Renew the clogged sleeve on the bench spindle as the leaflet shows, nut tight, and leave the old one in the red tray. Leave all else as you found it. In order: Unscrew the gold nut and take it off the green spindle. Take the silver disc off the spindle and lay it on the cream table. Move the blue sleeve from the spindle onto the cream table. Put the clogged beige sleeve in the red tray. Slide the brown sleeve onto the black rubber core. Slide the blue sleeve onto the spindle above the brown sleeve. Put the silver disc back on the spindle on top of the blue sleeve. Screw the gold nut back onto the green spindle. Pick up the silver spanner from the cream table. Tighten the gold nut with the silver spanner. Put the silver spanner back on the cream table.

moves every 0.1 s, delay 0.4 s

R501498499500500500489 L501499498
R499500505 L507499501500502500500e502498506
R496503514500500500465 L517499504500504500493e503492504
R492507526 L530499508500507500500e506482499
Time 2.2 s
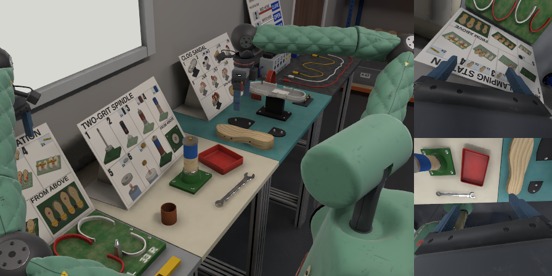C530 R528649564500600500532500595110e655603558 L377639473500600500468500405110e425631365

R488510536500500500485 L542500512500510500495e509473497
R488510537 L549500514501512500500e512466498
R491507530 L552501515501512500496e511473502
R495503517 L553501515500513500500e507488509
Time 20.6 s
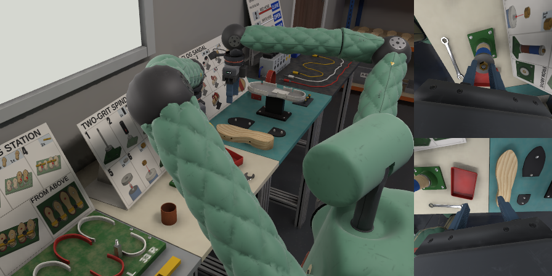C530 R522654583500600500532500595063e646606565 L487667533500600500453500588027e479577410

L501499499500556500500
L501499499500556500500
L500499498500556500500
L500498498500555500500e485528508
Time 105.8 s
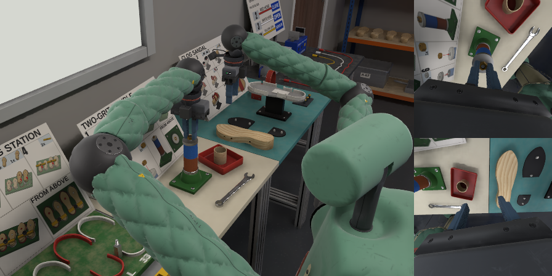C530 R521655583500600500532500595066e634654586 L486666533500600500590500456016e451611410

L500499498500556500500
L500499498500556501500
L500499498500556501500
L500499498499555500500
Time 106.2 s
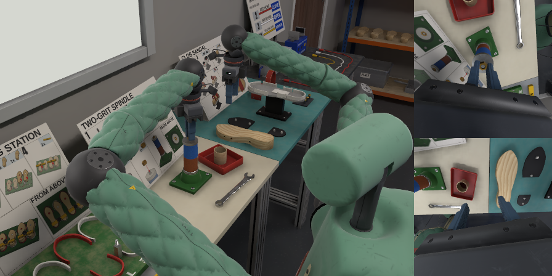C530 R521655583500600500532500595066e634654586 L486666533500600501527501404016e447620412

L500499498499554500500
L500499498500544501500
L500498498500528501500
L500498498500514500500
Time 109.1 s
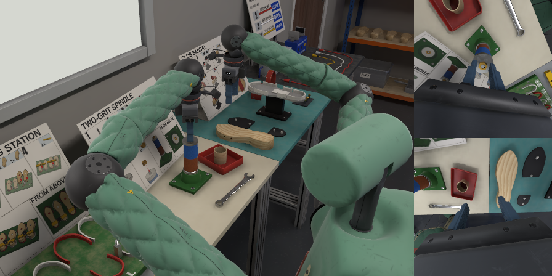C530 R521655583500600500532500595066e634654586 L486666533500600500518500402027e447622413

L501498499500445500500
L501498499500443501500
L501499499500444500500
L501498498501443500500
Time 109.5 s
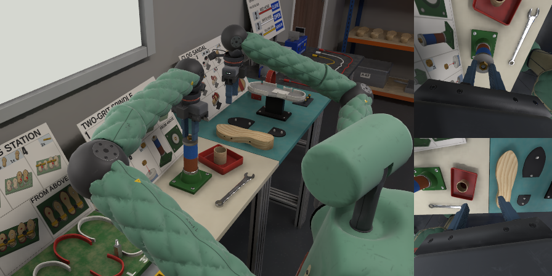C530 R521655583500600500532500595066e634654586 L486666533500600500586500449027e450613411

L500498498501444500500e518479504
L500498498500445500500
L501498499500444500500
L501498499500444500500
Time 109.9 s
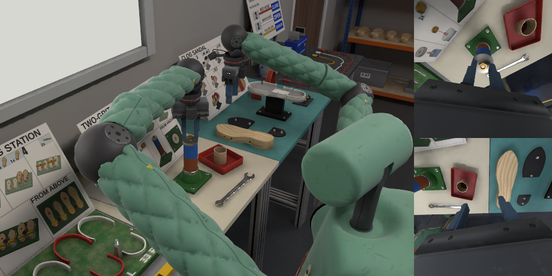C530 R521655583500600500532500595066e634654586 L486666533500600500596500529027e455603410

L501498499500443500500
L501498498500444500500e528479509
L501498498500445500500
L501498498500444500500
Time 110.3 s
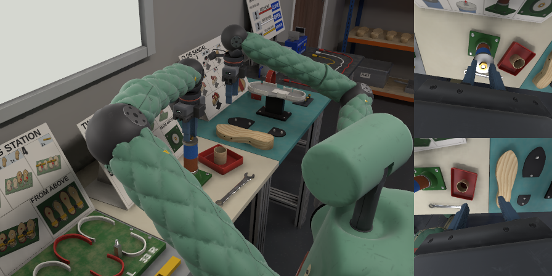C530 R521655583500600500532500595066e634654586 L486666533500600500544500590027e463593409

L500498499500448500500
L500498499500464500500
L500498499500481500500
L500498498500492500500
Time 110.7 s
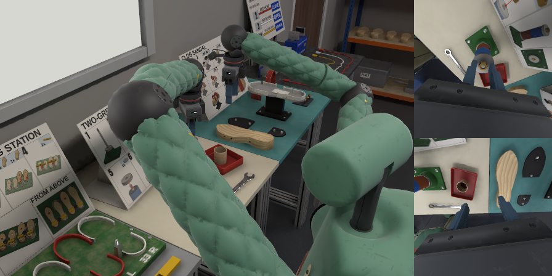C530 R521655583500600500532500595066e634654586 L486666533500600500463500593027e474581409

hold
L501499498
L501499499500500500481
hold
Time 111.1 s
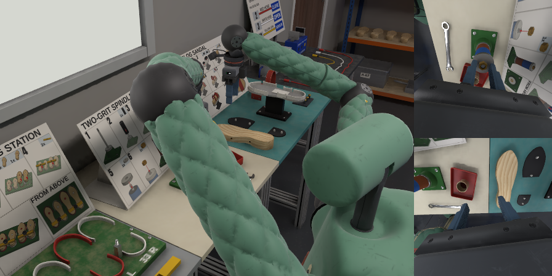C530 R521655583500600500532500595066e634654586 L486666533500600500419500559027e483575410

hold
hold
L500498499501502500500
L501498499501508500500
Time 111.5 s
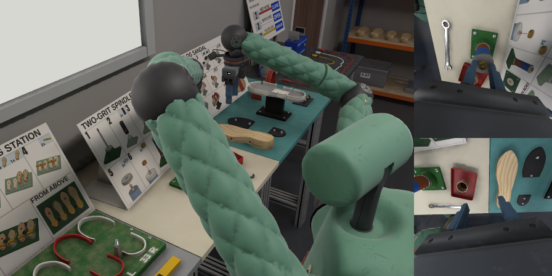C530 R521655583500600500532500595066e634654586 L486666533500600500418500557026e484575410

L501499498500518501500
L501499498500535501500
L501499499500550500500
L500499499500556499500
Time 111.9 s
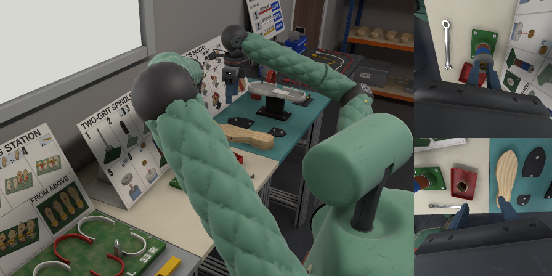C530 R521655583500600500532500595066e634654586 L486666533500600500418500558016e483575410

L501499499500557499500
L501499499501557499500
L501499499501557500500e477531507
L501498498500557500500
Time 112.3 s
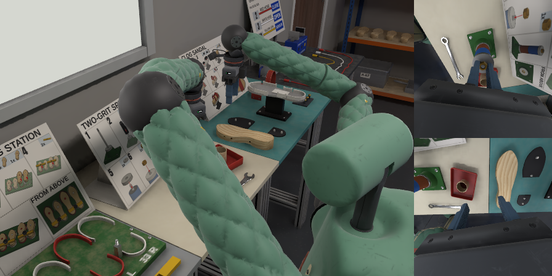C530 R521655583500600500532500595066e634654586 L486666533499600500453500588016e476580409

L501498499500556500500
L501499498500557499500
L500499498500557499500
L500499498500557499500e486529509
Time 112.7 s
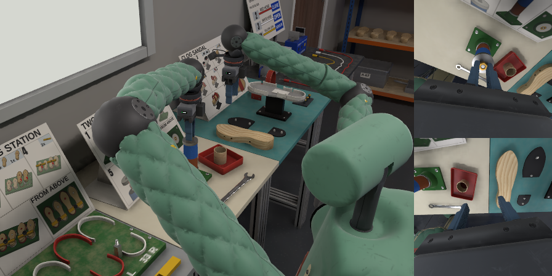C530 R521655583500600500532500595066e634654586 L486666533500600500535500594016e464591409

L500498498501557500500
L500498498501556500500
L500498498500556500500
L500499498500556500500
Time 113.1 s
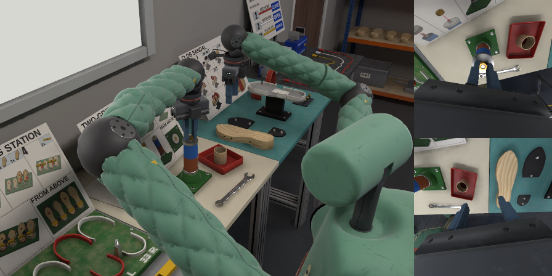C530 R521655583500600500532500595066e634654586 L486666533500600500588501547016e456603410

L500499498500555500500
L500499498500555500500
L500499498500556500500e497522511
L500499498500556500500
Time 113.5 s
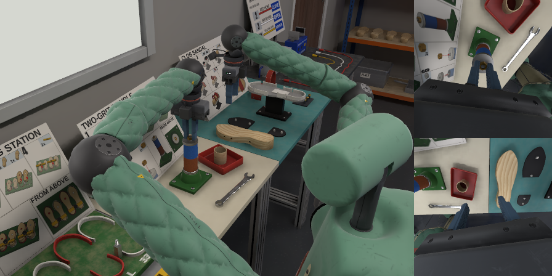C530 R521655583500600500532500595066e634654586 L486666533500600500589500455016e450613411

L500499498500557501500
L500498498500555501500
L500498498499555500500
L500499498499557500500
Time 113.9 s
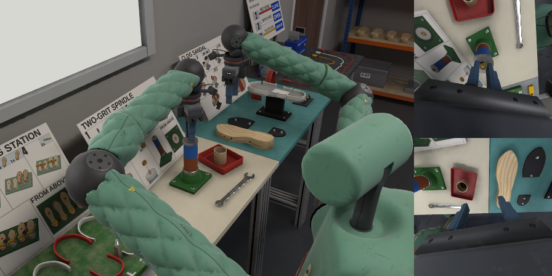C530 R521655583500600500532500595066e634654586 L486666533500600501528501404016e447622412

L500499498500551500500
L500498498500535500500
L500498498500521501500
hold
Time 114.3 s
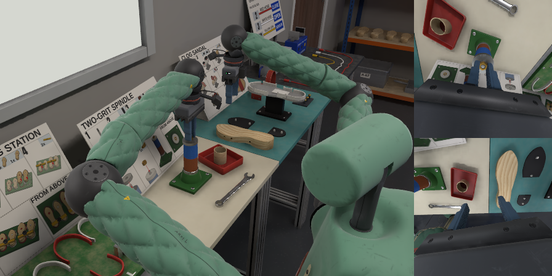C530 R521655583500600500532500595066e634654586 L487666533500600500447500415016e445629414

L500498498500502500500
hold
hold
L500498498500499501515
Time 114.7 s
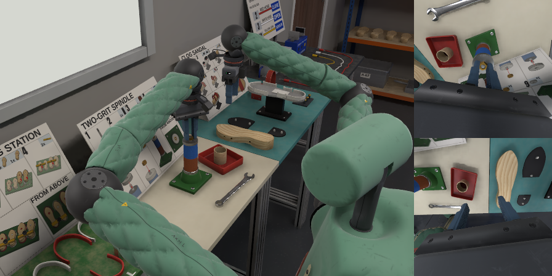C530 R521655583500600500532500595066e634654586 L487666533500600500410500456016e444634415

L500498499500499501511
hold
hold
L502499499500498500500
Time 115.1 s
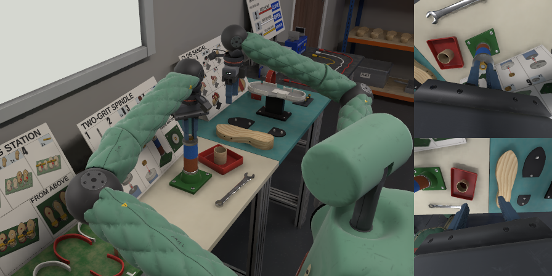C530 R521655583500600500532500595066e634654586 L487666533500600500409500458016e444634415

L502499498500492500500
L501498498500482500500e504496504
L500498499500465500500
L500498499500451500500
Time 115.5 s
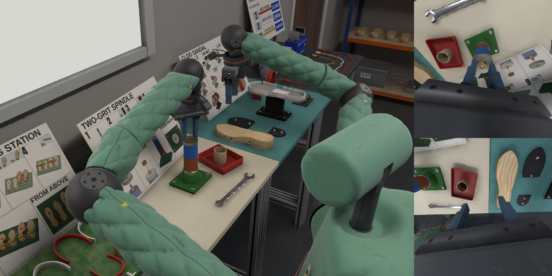C530 R521655583500600500532500595066e634654586 L486666533500600500410500457027e444634415

L501499498501446500500
L501498498501443500500
L501498498500443500500e507485501
L501498499500444500500
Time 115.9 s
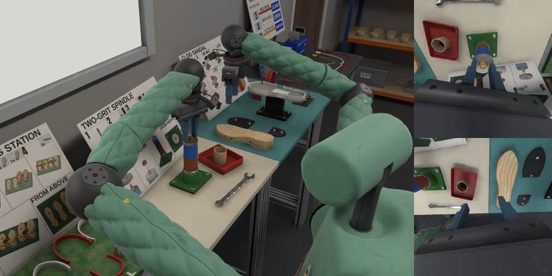C530 R521655583500600500532500595066e634654586 L486667533500600500432500427027e445631415

L501498499500444500500
L500498499501443500500
L500498498501444500500
L501498498500444500500e511483503
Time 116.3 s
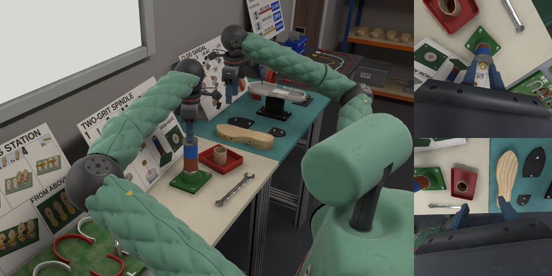C530 R521655583500600500532500595066e634654586 L486667533500600500508500400027e446624413

L501498498500444500500
L501498499501444500500
L501499499501444500500e513482503
L500498499500444500500
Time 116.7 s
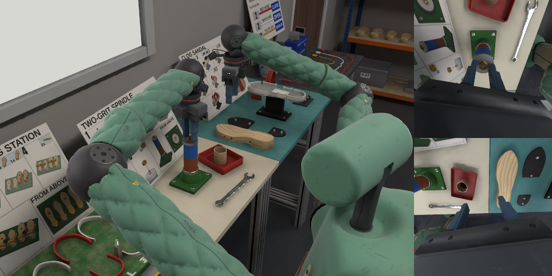C530 R521655583500600500532500595066e634654586 L486667533500600500580500440027e449617411

L501498498500444500500
L501498498500445500500
L500498498500443500500e519479505
L500498499500444500500
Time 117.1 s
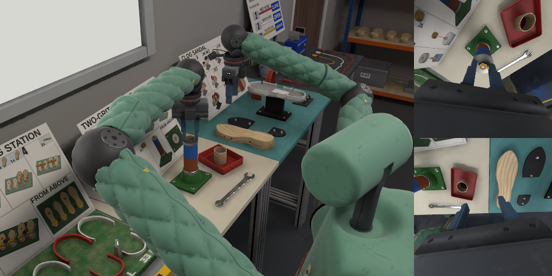C530 R521655583500600500532500595066e634654586 L486667533500600500598500519027e453607410

L501498499501445500500
L501498499501443500500
L501498498500443500500
L501498498500445500500e529480510
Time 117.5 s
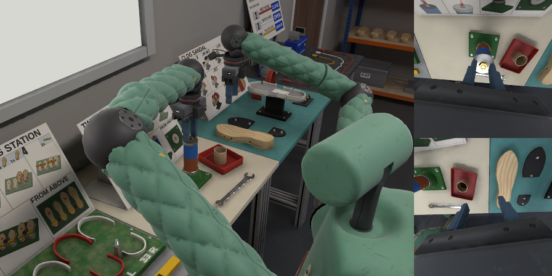C530 R521655583500600500532500595066e634654586 L486666533500600500553500585027e460596409

L501499499500445500500
L500498499500449500500
L500498499500463500500
L500498498500480500500
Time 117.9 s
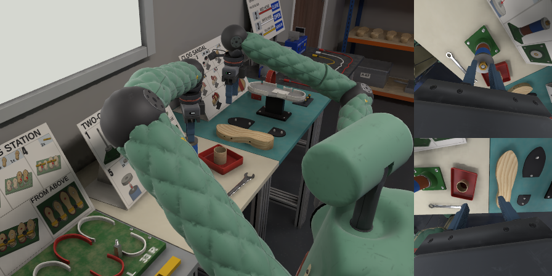C530 R521655583500600500532500595066e634654586 L486667533500600500472500596027e469585409

L500499498500492500500
L501498498500498500500
hold
L501498498500500500482
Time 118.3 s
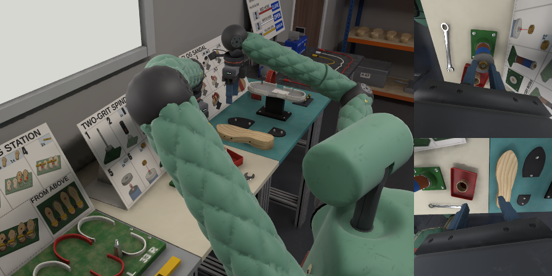C530 R521655583500600500532500595066e634654586 L486666533500600500420500560027e481576410

hold
hold
hold
hold
hold
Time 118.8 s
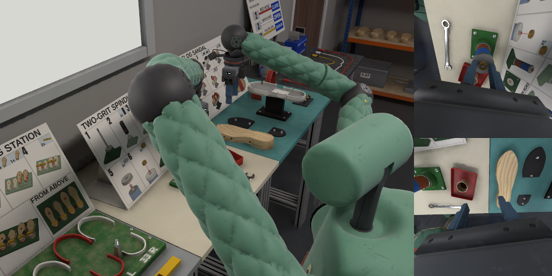C530 R521655583500600500532500595066e634654586 L486666533500600500418500557027e482575410

L501499499500502500500
L501499499500508500500
L501499499500518500500
L501499499500535500500
L501499499500550500500
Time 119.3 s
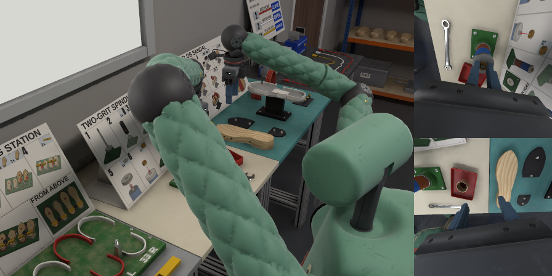C530 R521655583500600500532500595066e634654586 L486666533500600500418500557016e482575410

L501499499501556500500
L501499499501557499500
L501499499500556499500
L501499499500557500500
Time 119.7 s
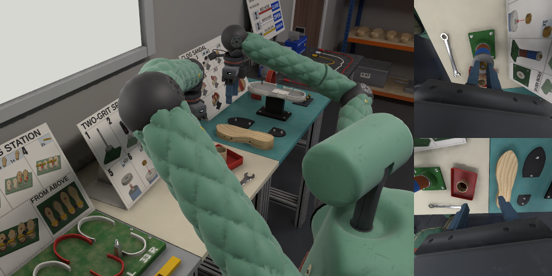C530 R521655583500600500532500595066e634654586 L486666533499600500445500583016e477579410

L501499499500557500500e480531508
L501499498500557499500
L501499498500557499500
L501499498500556499500
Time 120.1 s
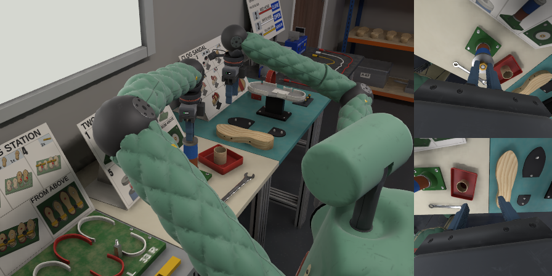C530 R521655583500600500532500595066e634654586 L486667533499600500524500597016e465590409

L501499498500557499500
L501499498500556499500e489528510
L500499498500556500500
L500499498500556500500
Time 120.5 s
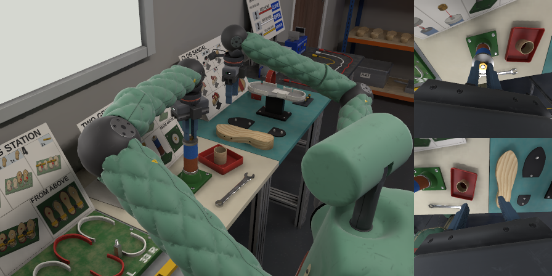C530 R521655583500600500532500595066e634654586 L486667533499600500589501546016e457601409

L500499498500556500500
L500499498500556500500
L500499498500555500500
L500499498500556500500
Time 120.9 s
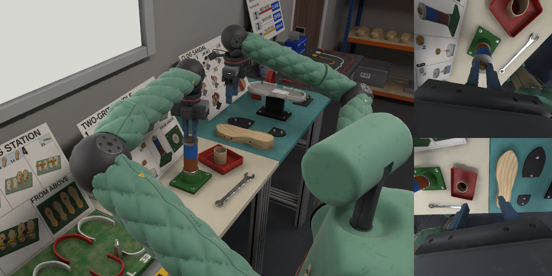C530 R521655583500600500532500595066e634654586 L486667533499600500594501465016e451611411

L500499498500555500500e498520510
L500499498499557500500
L500499498499556500500
L500499498500556500500
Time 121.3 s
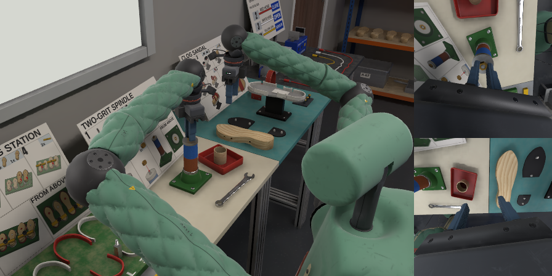C530 R521655583500600500532500595066e634654586 L487667533499600500538501407016e447620412

L500499499500556500500
L500499499500551500500
L500499499500536500500e503507508
L500499499500520500500e504496503
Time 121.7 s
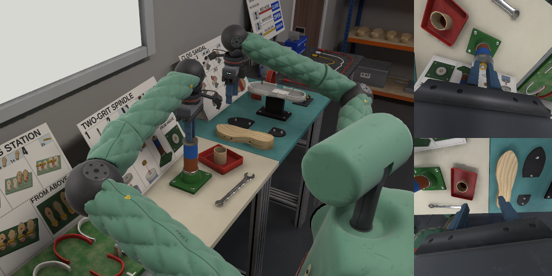C530 R521655583500600500532500595066e634654586 L487667533500600500456500410016e445628414

L500499499500508501500
L500499498500502501500
hold
hold
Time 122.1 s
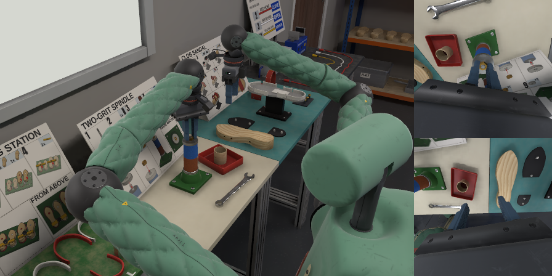C530 R521655583500600500532500595066e634654586 L487667533500600500411500453016e444633415

L500499499500500500515
L500499499500500500511
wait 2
L501498498500498500500
L502498498500492500500
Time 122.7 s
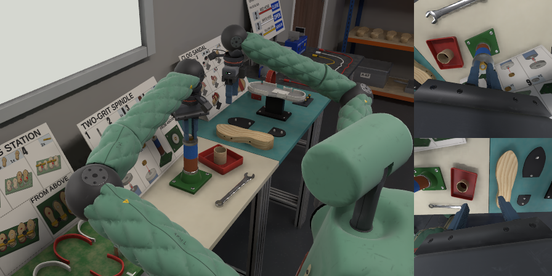C530 R521655583500600500532500595066e634654586 L487667533500600500409500458016e444631415

L501498499500482500500
L501498499500465500500
L501498499500450500500
L501498498500444500500
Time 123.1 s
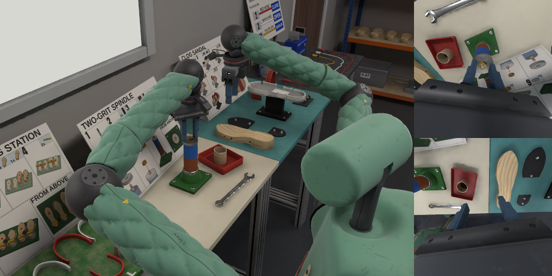C530 R521655583500600500532500595066e634654586 L486667533500600500410500457027e444631415

L500498498501444500500e507485502
L500498498501444500500
L501498498500445500500
L501499499500444500500
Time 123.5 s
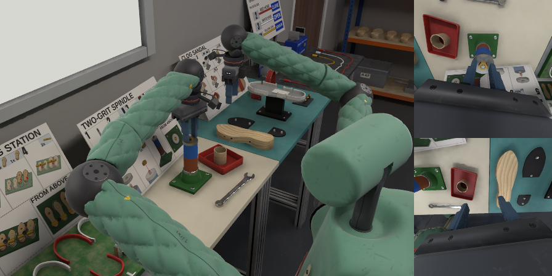C530 R521655583500600500532500595066e634654586 L486667533500600500440500420027e445627414

L501498499500444500500e511483503
L501498498500443500500
L501498499500443500500
L501498499500445500500
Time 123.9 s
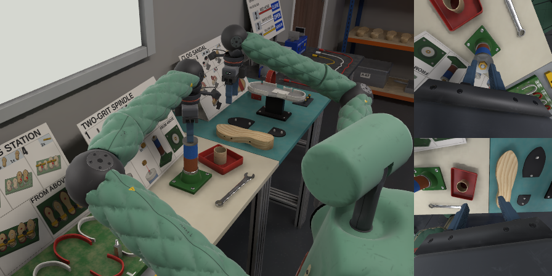C530 R521655583500600500532500595066e634654586 L486667533500600500519500402027e447620412

L500498498500445500500
L500498498501443500500e515479503
L501498498501444500500
L501498499500444500500
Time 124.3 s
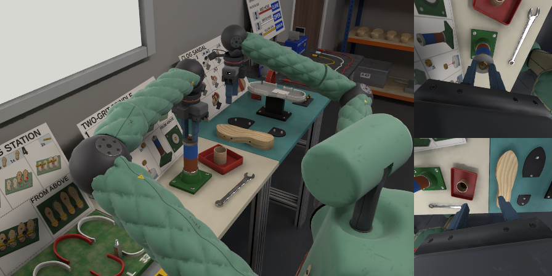C530 R521655583500600500532500595066e634654586 L486667533500600500586500449027e451611411

L501499499500444500500
L500499499500444500500e522479507
L501498498500443500500
L501497498500444500500
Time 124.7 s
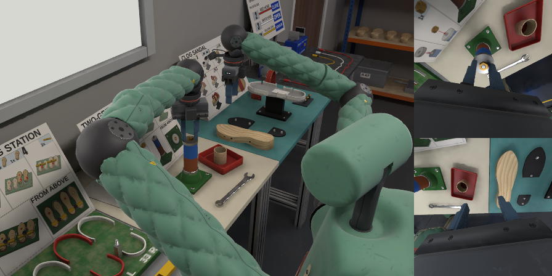C530 R521655583500600500532500595066e634654586 L486667533500600500596500529027e457600409

L501498498500445500500
L500498499500445500500
L500498499500445500500
L501498499500443500500e535481512
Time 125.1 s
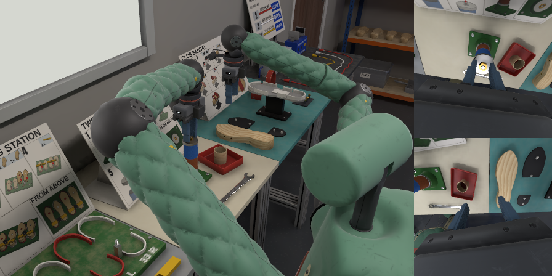C530 R521655583500600500532500595066e634654586 L486667533500600500543500590027e466589409

L501499498500449500500
L501498498500463500500
L500498498500480500500e503504509
L500499499500492500500
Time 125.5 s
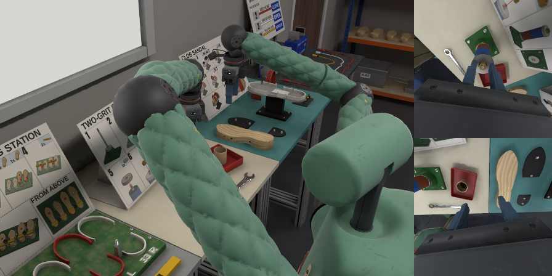C530 R521655583500600500532500595066e634654586 L486667533500600500462500592027e477579409

hold
hold
L502498498500500500482
hold
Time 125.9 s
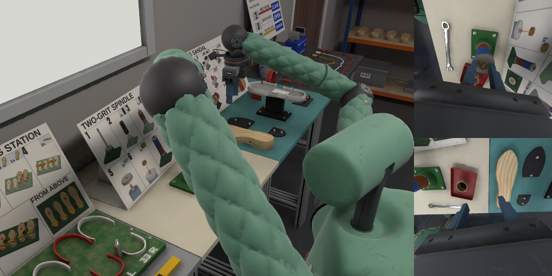C530 R522655583500600500532500595066e634654586 L487667533500600500419500558027e486573411

hold
hold
L500498498500502500500
L500498498500505500500
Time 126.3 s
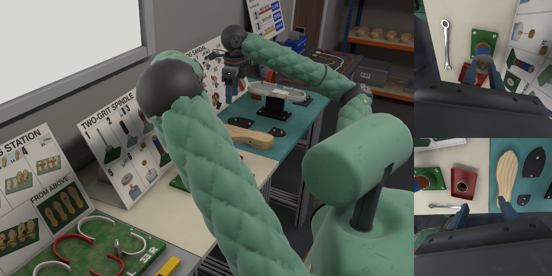C530 R521655583500600500532500595066e634654586 L486667533500600500418500557027e486573411

L500498498500514500500
L500498498500533500500
L500498498500549500500
L500498498500555500500
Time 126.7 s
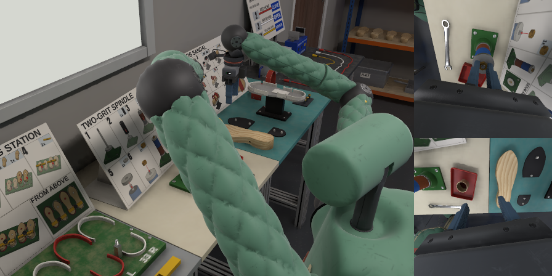C530 R521655583500600500532500595066e634654586 L486667533500600500418500558016e486573411

L501498499501555500500
L501498499501556500500
L501498499500556500500
L500498498500555500500
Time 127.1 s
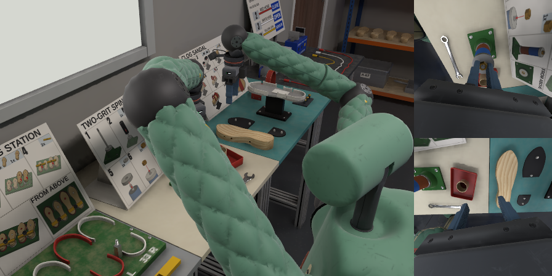C530 R521655583500600500532500595066e634654586 L486667533500600500451500587016e478579410

L501498499500555499500
L500498498500557499500e482531509
L501498498500556499500
L500498498501557500500
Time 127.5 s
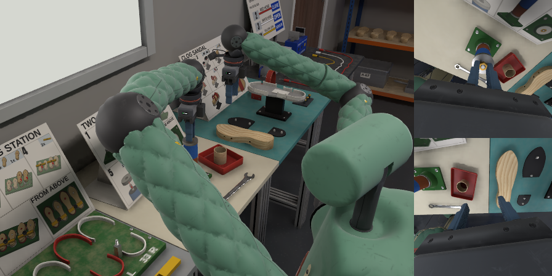C530 R521655583500600500532500595066e634654586 L486667533499600500532500595016e465590409

L500498498501556500500
L500498498500555500500
L500499498499556500500
L500499499499556500500e493525511
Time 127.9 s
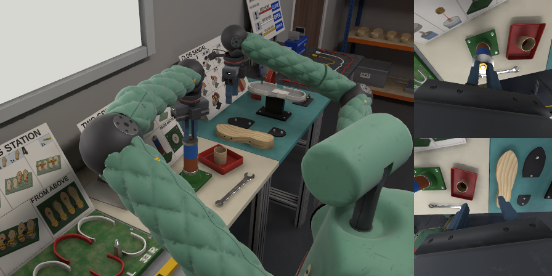C530 R521655583500600500532500595066e634654586 L486667533500600500591500541016e457601409

L500499499500556500500
L500499499500555500500
L500499498500557500500
L500499498500556500500
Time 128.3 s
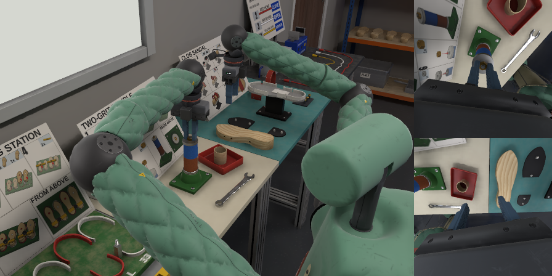C530 R521655583500600500532500595066e634654586 L486667533499600500592501460016e451611410

L500499498499555500500
L500499498499556500500e500519511
L500499498500557500500
L500499498500557500500
